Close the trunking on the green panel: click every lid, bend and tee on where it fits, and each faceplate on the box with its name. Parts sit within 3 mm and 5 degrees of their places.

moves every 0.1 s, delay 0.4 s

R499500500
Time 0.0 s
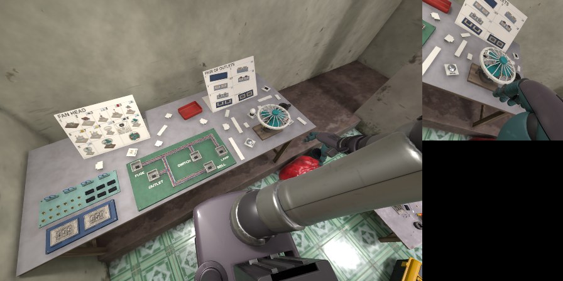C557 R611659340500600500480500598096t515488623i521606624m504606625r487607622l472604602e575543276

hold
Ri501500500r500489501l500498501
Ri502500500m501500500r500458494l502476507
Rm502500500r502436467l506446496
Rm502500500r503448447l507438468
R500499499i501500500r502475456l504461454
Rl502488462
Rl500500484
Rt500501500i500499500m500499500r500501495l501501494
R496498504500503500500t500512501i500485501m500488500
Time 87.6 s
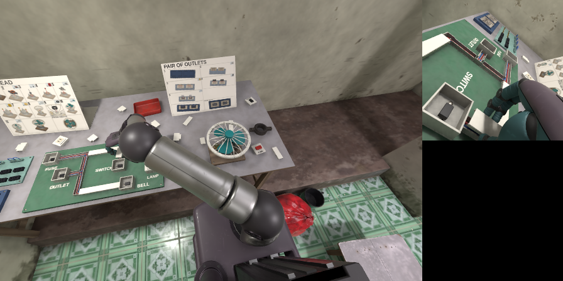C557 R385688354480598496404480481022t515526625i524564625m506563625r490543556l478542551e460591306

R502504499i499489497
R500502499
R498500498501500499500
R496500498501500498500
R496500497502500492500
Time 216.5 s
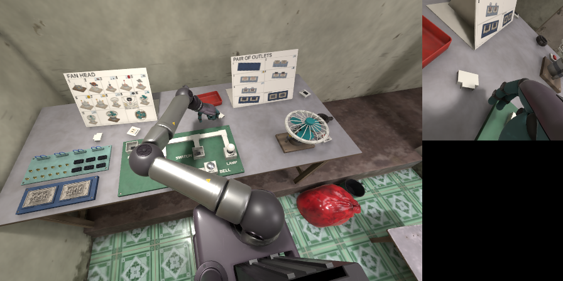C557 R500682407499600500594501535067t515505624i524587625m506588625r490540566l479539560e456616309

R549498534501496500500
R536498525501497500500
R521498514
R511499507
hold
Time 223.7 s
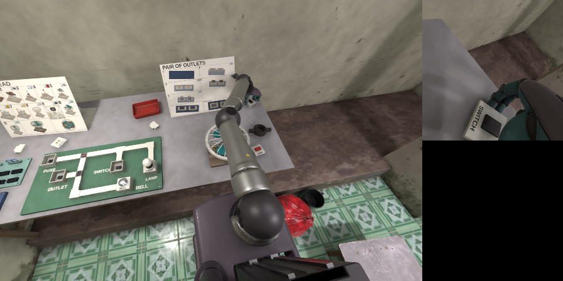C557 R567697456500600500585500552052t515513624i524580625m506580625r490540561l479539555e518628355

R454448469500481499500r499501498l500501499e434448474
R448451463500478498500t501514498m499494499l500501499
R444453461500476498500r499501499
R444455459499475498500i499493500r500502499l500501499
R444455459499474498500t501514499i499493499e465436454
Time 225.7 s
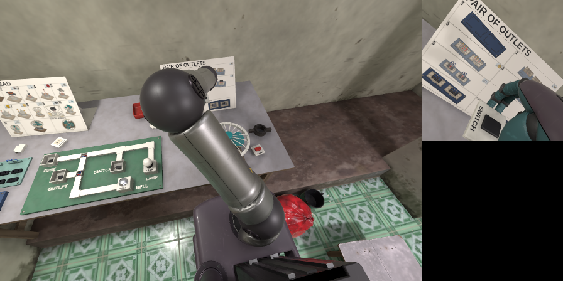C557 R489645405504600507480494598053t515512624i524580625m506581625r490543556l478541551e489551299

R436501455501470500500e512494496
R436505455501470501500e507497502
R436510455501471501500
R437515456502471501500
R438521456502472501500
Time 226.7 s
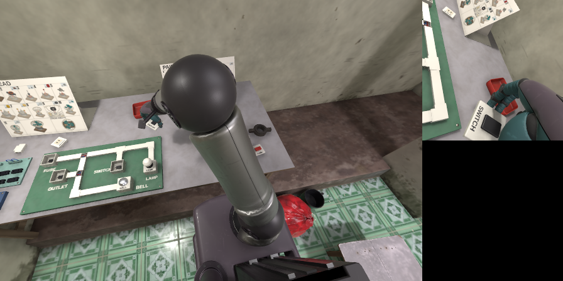C557 R435650369497599512414491550053t515512624i524580625m506581625r490543556l478541551e499544295

R441537459501475502500e465534518
R442538460501476502500e464538515
R445538461501478502500e463541512
R454537467501482502500e467539510
R468534476500487501500
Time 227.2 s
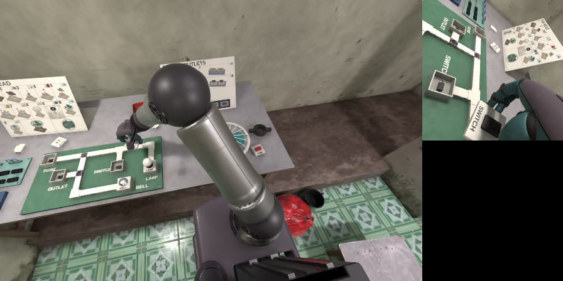C557 R410664352491599512401490513053t515512624i524580625m506581625r490543556l478541551e489553304

R481526485500492501500
R492516493
hold
hold
hold
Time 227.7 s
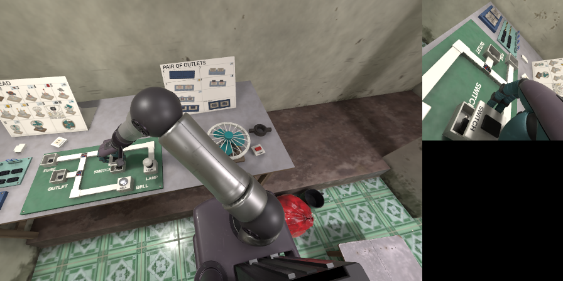C557 R389680338487599509402488484053t515512624i524580625m506581625r490543556l478541551e475568308

hold
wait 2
R502499500
Rt500514499m500494499
hold
R502498499
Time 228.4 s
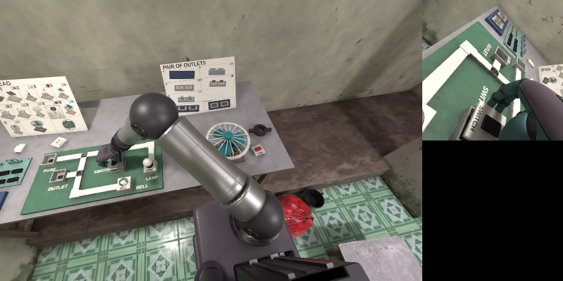C557 R387684336486599509403488481053t515512624i524580625m506581625r490543556l478541551e473572310

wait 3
R501503499t501520497i499490499m500491498
R501506499501501500500t502523496i499489499m500490498
R501507499t502524496i499488499m500489498
R501505499
R501503499
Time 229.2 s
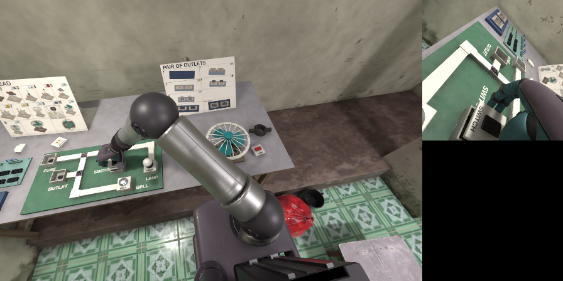C557 R387684336486599509403488481053t514512625i524580625m506581625r490543556l478541551e473571310

R502501499
R504500498
R505500497499500499500
R503500497496500496500
R501502499494500492500
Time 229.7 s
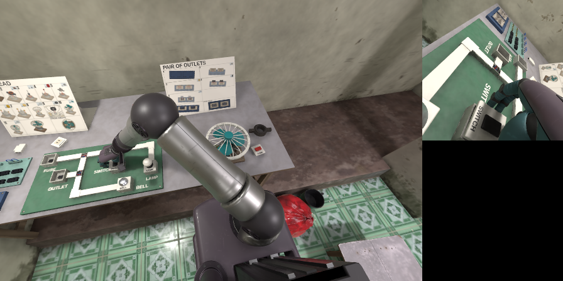C557 R387686336486599510402488482052t514513624i524580626m506581625r490543556l478541551e473573311

R499503501493500489500
R498503502493500489500
R499503501495500492500
R500502500
hold
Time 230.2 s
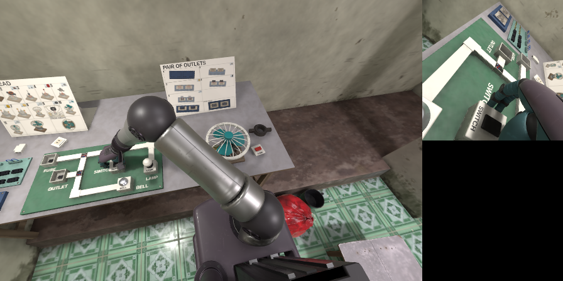C557 R388687336491599506402492482052t514513624i524580626m506581625r490543556l478541551e472573309

hold
Rt504522496m499488497
hold
hold
R501501499t504537490i498480496m500482495r500499501l500500501
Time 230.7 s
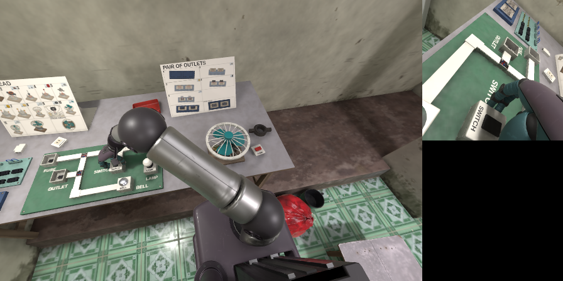C557 R387688336499600500402499482052t514513624i524580626m506581626r490543556l478541551e466577305

R501503499t506554478i497470492m499473490
R501507499t507556476i497469492m499471490
R502511499t507557475i498468492m499471490r500501500l501500500
R502515499i498468491
R502518499r500501499
R502519499
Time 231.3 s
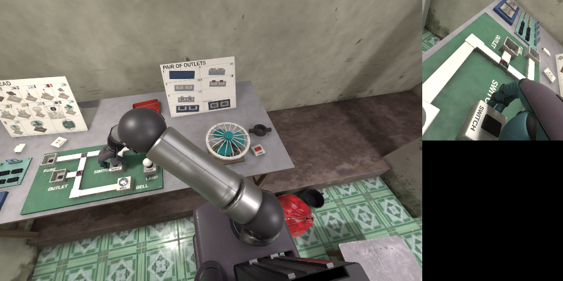C557 R387688336500600500402500482051t515513624i523580625m506580625r490542556l478541551e466577305

R502517499
R502510499
R503503499
R503499499
R503495499
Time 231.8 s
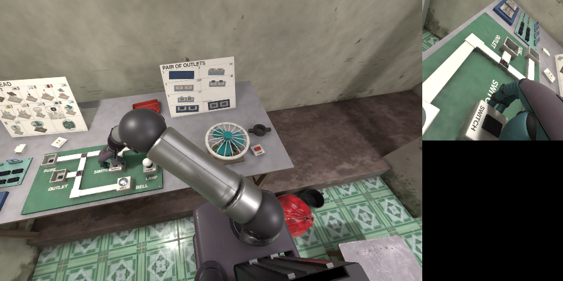C557 R386689337499600500402499482051t515513624i523579625m505579624r490543556l478542551e465579306

R503495499
hold
hold
hold
R502497499t502532492i499484497m501485496
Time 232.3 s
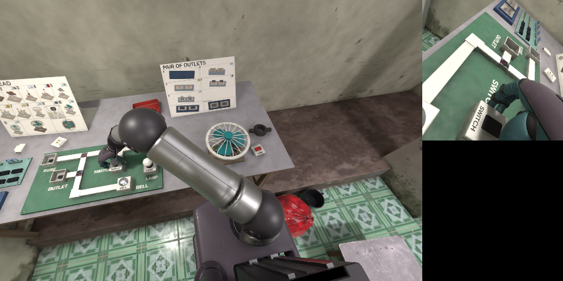C557 R387688336500600500402500482051t515513624i523579625m505579624r490543556l478542551e466578305

R502499499t500499500i500499500m500499500
Rt500498500i500502500m500502500
Rt500496500i500504500m499503500
Rt501488499i500509500m500509500r500499502l500499502
R501497500i500514500m501514500r500498505l500499504e497501495
R501488500t500494500i500509500m501511500r500499504l500499503
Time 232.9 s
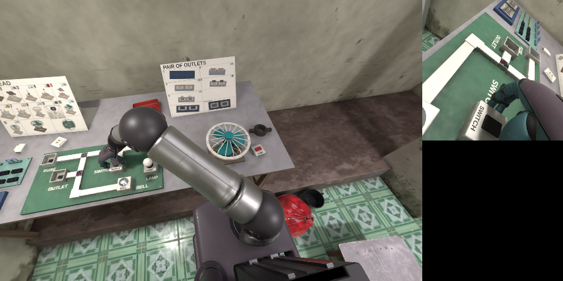C557 R387688336499600500402499482052t515512624i523580625m505580625r490543556l478542551e467577305

R504477500t500501500i501500500m501501500r500497504l501499505
R517463501500503500500i500495500m501495500r500498504
R532454503500506500500t500503500i500496500l501499504
R548450506500509500500l500500502e535451485
R560451508500511500500r500500502e541449484
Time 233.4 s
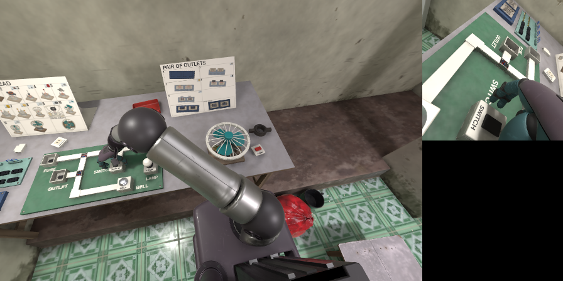C557 R387688336500600500402500482078t515500624i523594625m506594625r490542560l478540555e466577304

R568453509500512500500l500500501e546451482
R571455510500513499500
R572457510500514499500r500501501
R573459510500515499500
R575463510499515500500
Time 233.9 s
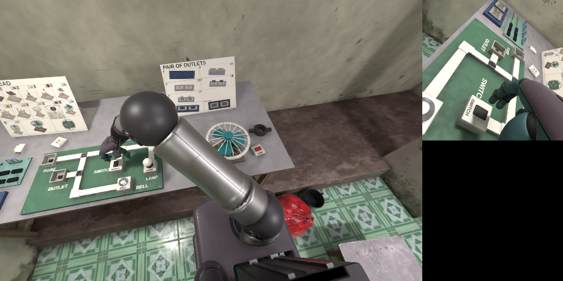C557 R400670338499600500400499491070t515504624i524589625m506589625r490540564l479539559e477561300

R578467510499515500500
R580474511499515499500e547476476
R581480511500516499500e544480476
R582487511500516499500e540485478
R583492511500516499500
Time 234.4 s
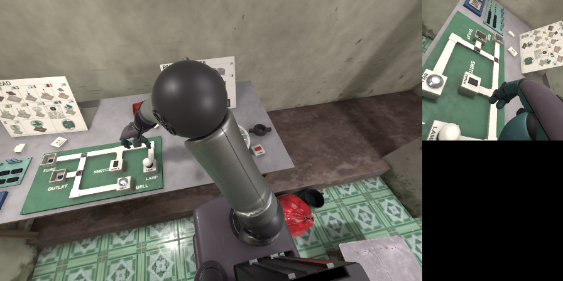C557 R429653343499600501401499511070t515504624i524589625m506589625r490540566l479539560e498543292

R583496511500516500500
R583498511500517500500
R583500511500517500500
R584500511500517499500
R584500512499516499500
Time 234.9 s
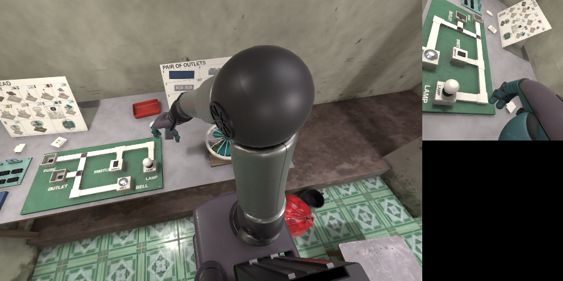C557 R461645348500600500405499532070t515504624i524589625m506589625r490540566l479539560e517535283

R583500511499516499500
R583500511499516499500
R583500511500517500500
R583500511500516500500
R583500512500516499500e494503522
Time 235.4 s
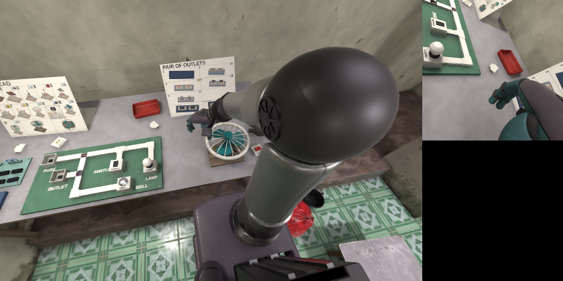C557 R494645353499600500416499554070t515504624i524589625m506589625r490540566l479539560e527533278

R583501512500516499500e492505531
R583503512500515499500e493508541
R581511511500515499500e496513553
R576522510500515500500
R562541508500514500500
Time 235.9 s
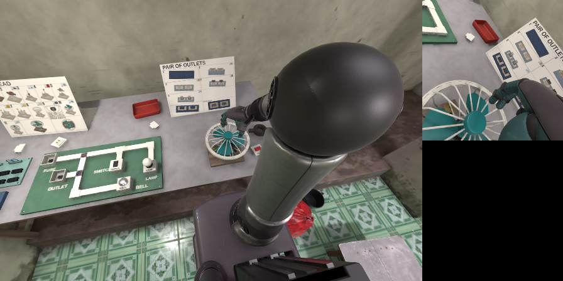C557 R528645358499600500430500571070t515504624i524589625m506589625r490540566l479539560e528533281

R546557506500514500500
R528568503500513499500e516536570
R514570500500512499500e515538562
R505561498500509499500e512534549
R501546498501507499500e509528535
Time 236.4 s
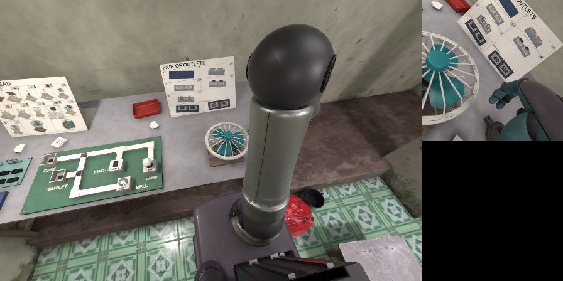C557 R559651363499600500447500585070t515504624i524589625m506589625r490540566l479539560e527539303

R500527498
R500513498
R500504498500501500500
R500501499
hold
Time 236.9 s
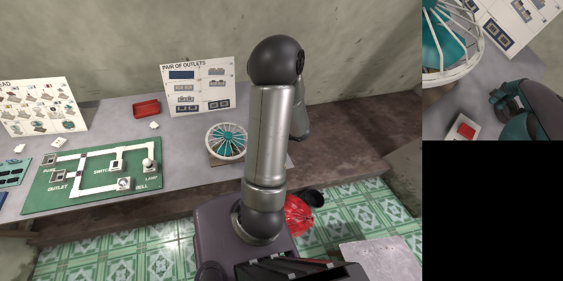C557 R566677364500600499460500592070t515504624i524589625m506589625r490540566l479539560e533553326

hold
R499507500
R499515500
R498527500
R498534499501500500500
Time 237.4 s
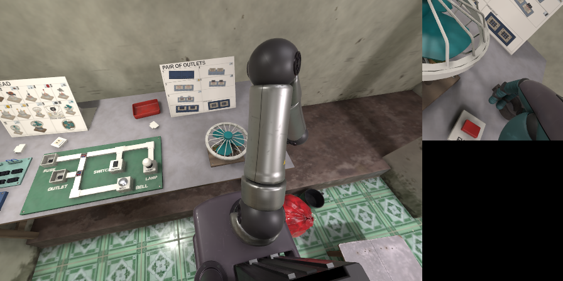C557 R566680364500600500462500593070t515504624i524589625m506589625r490540566l479539560e534555329

R499536499
R499532499t500506500i500495500m500495500
R500524499
R500516499t500506500i500495500m500495500
R501509499t500506500i500495500m500495500
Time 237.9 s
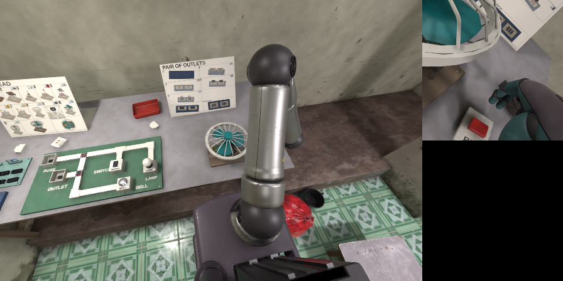C557 R565689364500600500462500593070t515504624i524589625m506589625r490540566l479539560e535560334

Ri500495500m500495500
R500501499t500505500i500495500m500495500
Ri500498500m500499500
Rt500513499i500495500m500495499r500500498l500500498
Rt501521497i499491499m500491498r500500497
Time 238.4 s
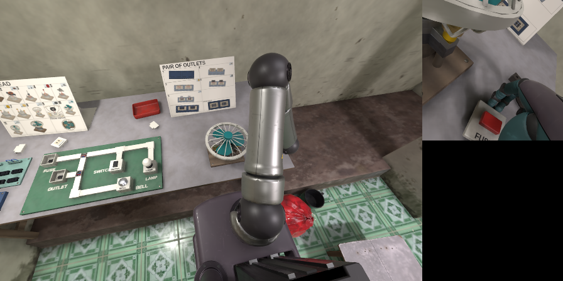C557 R565697364500600500462500593056t515511624i524583625m506583625r490540566l479539560e538568341

Rt502522497i499490499m500490498l501500497
Rt502523497i499488499m499488498r500500497
Rr500500497l501501497
hold
R500495499t501520497i499490499m500490498r500500497l500500498
R500487499t501518497i499491499m500491498l500500498
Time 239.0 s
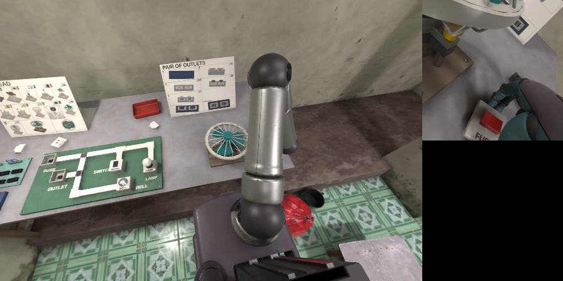C557 R565697364500600500462500593053t515513624i524581625m507581625r490540563l479539557e538569341

R500471499t501517498m500492498r499500497l500500498
R500453499501501500500t501516498i500492499l500501498
R500437499501502499500t501515498m500493499r500501498l500501498e482451453
R500427499501502499500i500493499e479446441
R500422499502502499500t501514498l500501499e480447430
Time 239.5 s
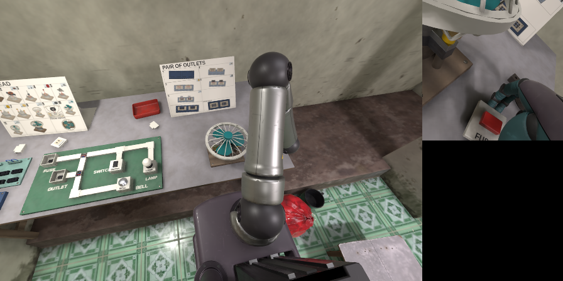C557 R565695364500600500462500593053t515513624i523581625m506581625r491540559l479540554e538567340

R499419499502503499500r499501499l500501499e483451422
R495419500502503499500
R488420502502503499500r499501499
R475429506502503499500t501514499r500502499
R459441511502503499500
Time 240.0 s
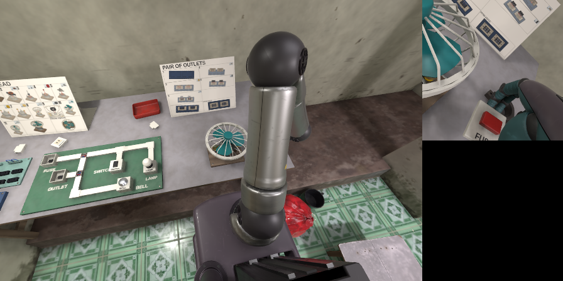C557 R565669364501600502464498593053t515513624i524581625m506581625r491541557l478541551e531549321

R445458516503503499500
R433474521503503499500
R426486523503503500500
R423494524503503500500
R423497523503504500500
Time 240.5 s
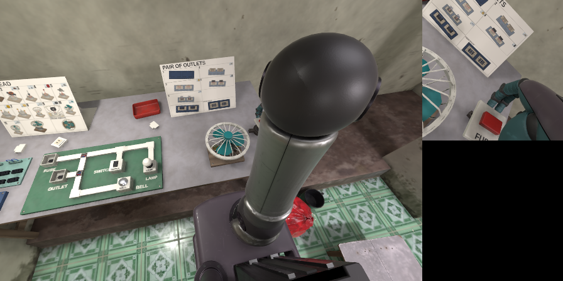C557 R556640367503600505468496595053t515512624i524581625m506581625r490543556l478542551e528534286

R426499521503503499500
R436500518503503499500
R450500514
R467500509
R483500504501501501500
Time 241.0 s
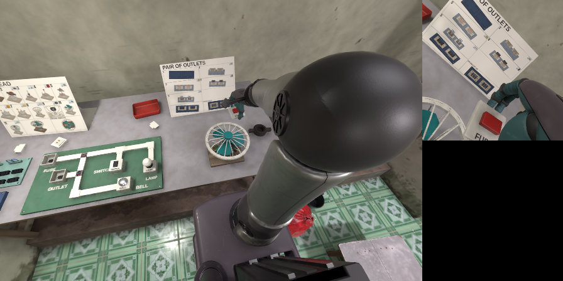C557 R526635376505600508472494596053t515512624i524581625m506581625r490543555l478542551e530532276

R494500501
hold
hold
R501499499
B500503500
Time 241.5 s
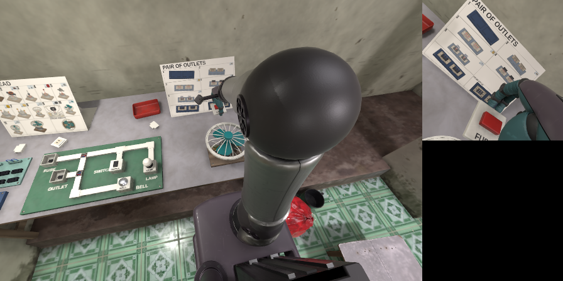C557 R510636381506599510474492596053t515512624i524581625m506581625r490543555l478542551e522533279

B500508500
B500515500
B500520500
B500526500
B499531500
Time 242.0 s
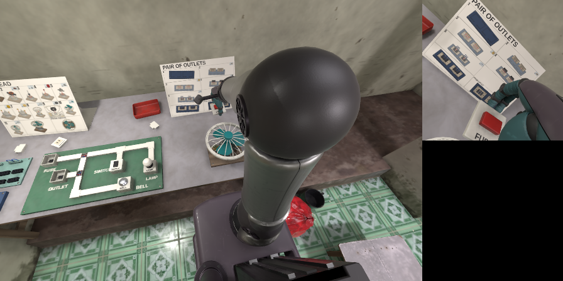C557 R509636381505599510474491596053t515512624i524581625m506581625r490543555l478542551e521534279

B499536500
B499541500
B500545500
B500550500
B499554500
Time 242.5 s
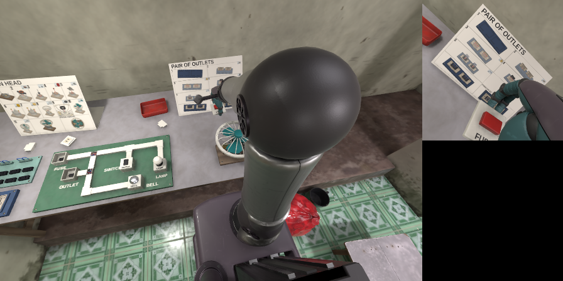C557 R509636381505599510474491596053t515512624i524581625m506581625r490543555l478542551e523534280

B499558500
B499561500
B499564500
B499567500
B500569500
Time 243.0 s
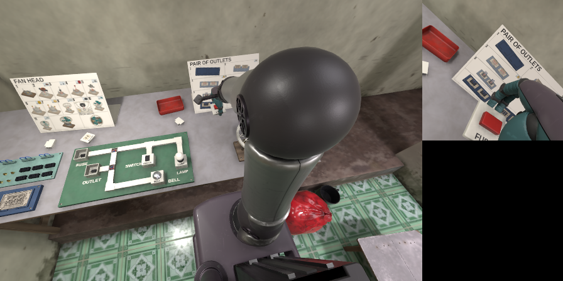C557 R509636381505599510474491596053t515512624i524581625m506581625r490543555l478542551e524534280

B500571500
B499572500
B499573500
B499573500
B499573500
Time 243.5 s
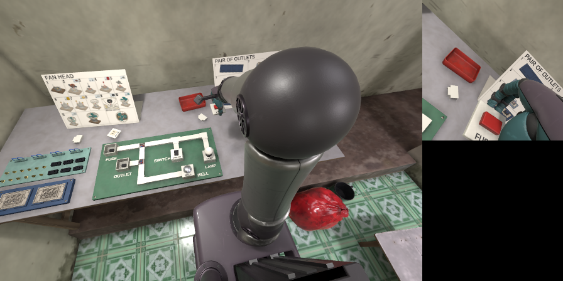C557 R509636381505599510474491596053t515512624i524581625m506581625r490543555l478542551e525534280

B499572499
B499571499
Rt502514499i499494500m500494499 B499570500
B499569500
B499566500
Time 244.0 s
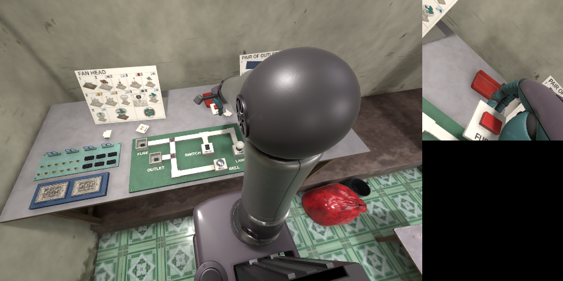C557 R510636381505599510474491596053t515512624i524581625m506581625r490543555l478542551e525534280

B499563500
B499560500
B499557500
B500553500
B500548500
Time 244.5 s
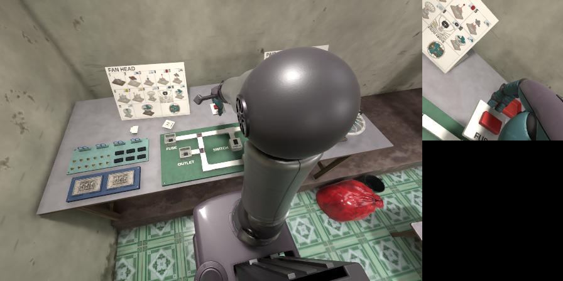C557 R510636381506599510474491596053t516513625i523581625m506581625r490543555l478542551e525533280

B499543500
B499539500
Rt500513498 B500534500
B500529500
B500524500
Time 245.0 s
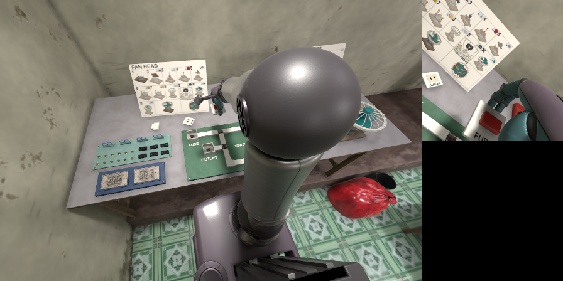C557 R510636381506599510474491596053t516513625i523581625m506581625r490543555l478542551e524533280

B500518500
B500512500
B499506500
hold
Rt499514499
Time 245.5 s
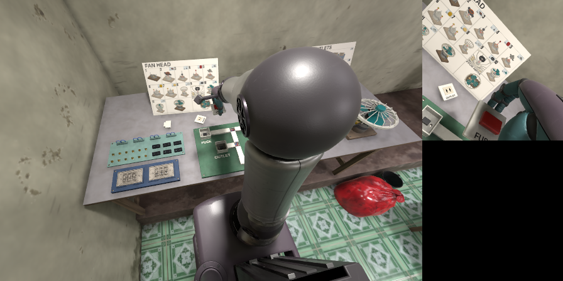C557 R510635381506599510474491596053t516513624i523581625m506581625r490543555l478542551e523533280

hold
hold
hold
hold
hold
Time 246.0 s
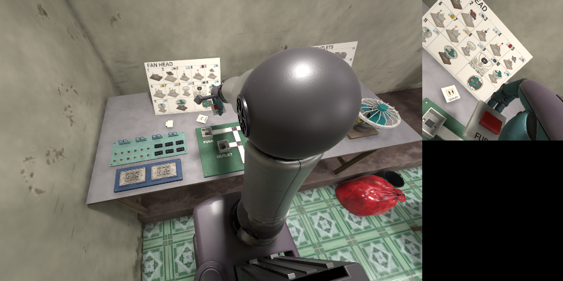C557 R510635381505599510474491596053t515513624i523581625m506581625r490543555l478542551e521534279

R499506500
R496514502
R493525504501501500500
R490534505501502499500
R489542506501502499500
R487546506502502499500
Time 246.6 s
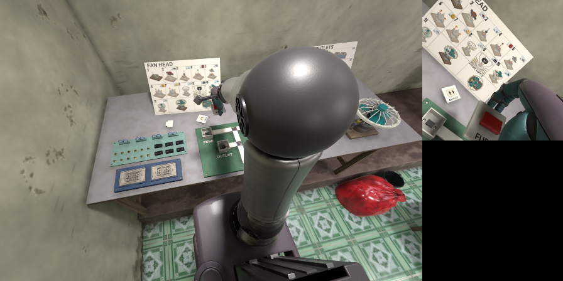C557 R509636381505599510474491596053t515513625i523581625m507581625r490543555l478542551e521534280

R485553508502503499500e510516558
R481562509503503500500e501525567
R478569510503503500500e492534571
R478570510503502500500e487541570
R483560507502502500500e488539557
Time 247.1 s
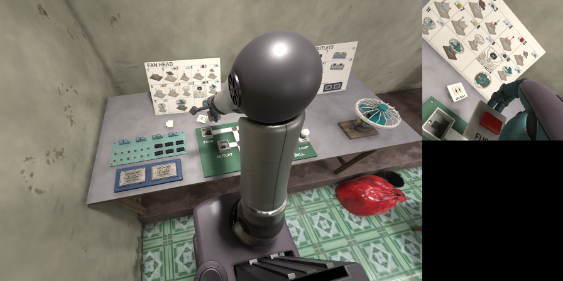C557 R505652384508599512476490597053t515513625i523581625m507581625r490543555l478542551e521536293

R490545503
R495528500
R499514500
Rt502514498
hold
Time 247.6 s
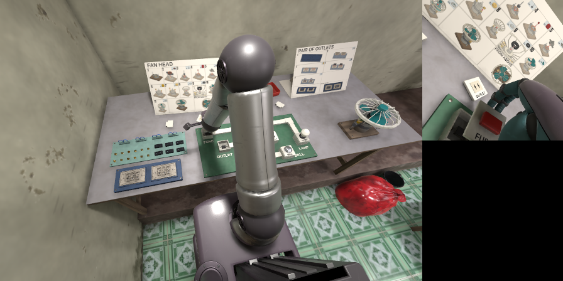C557 R497678388509599514480488597053t515513625i523581625m507581625r490543555l478542551e518549319

hold
R501502499
R502505499t501519497i500490499m499490498r500500501
R502507499500499499500t501523496i499488499m499489498
R501506499
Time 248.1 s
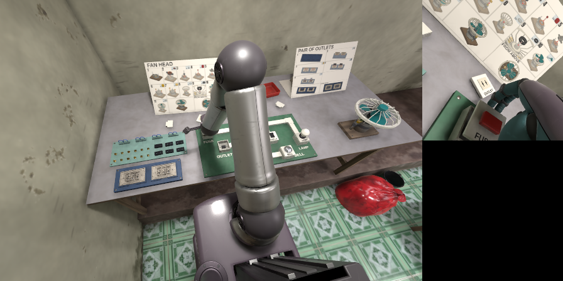C557 R496684388509599515480487597053t516513624i523581625m507581625r490543555l478542551e517554326

R500504499m500488498
R500502498500500500500r500500499
R499501497
R498500495498500502500
R499501497495500504500
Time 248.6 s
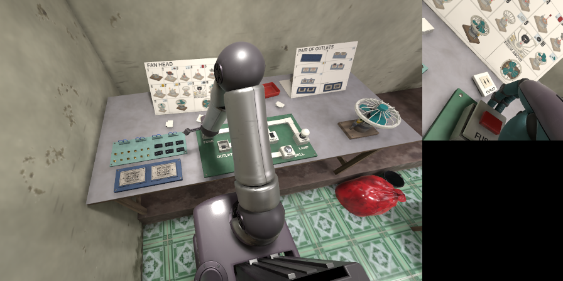C557 R496686388510598515479488597052t516513624i523581626m506581625r490543556l478542551e517556327

R501501500492500506500
R503502502489500507500
R504503502489500507500
R504502502492500505500
R502502501
